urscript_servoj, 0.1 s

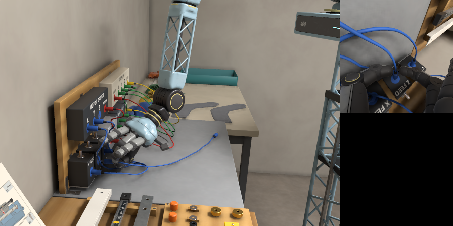R joints 6 80 10 92 -34 -39 -35, 853 136 43, 66 41 -63, 19 71 67, 13, tips 0 -20 157, 30 125 157, 0 17 160, -30 125 156. Torso joints 837. Base. Camera 880 1143 529, -18 -94 -30, -98 18 4
servoj([0.1064, 1.3985, 0.1710, 1.6043, -0.5938, -0.6798, -0.6050])
rq_move(233)
set_thumb([0.000, -0.020, 0.157])
set_index([0.030, 0.125, 0.157])
set_middle([0.000, 0.017, 0.160])
set_ring([-0.030, 0.125, 0.156])
set_torso([0.837])
set_base([0.000, 0.000, 0.0000])

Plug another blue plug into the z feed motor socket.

servoj([0.1056, 1.3983, 0.1705, 1.6051, -0.5927, -0.6801, -0.6058])
rq_move(245)
set_thumb([0.000, -0.016, 0.157])
set_middle([0.000, 0.012, 0.160])
set_ring([-0.030, 0.125, 0.157])
